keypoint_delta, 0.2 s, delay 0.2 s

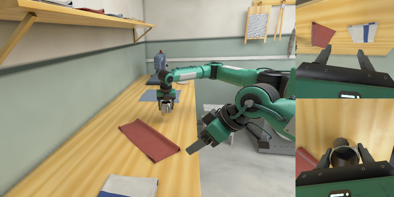R 90 432 1021, 0 98 20, 100 0 -2, 67. L 128 308 449, -50 77 40, -62 1 -79, 70. Camera 522, -2 34 94, 100 5 0

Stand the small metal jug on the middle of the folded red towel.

R450500429510500500490500501 L500500500
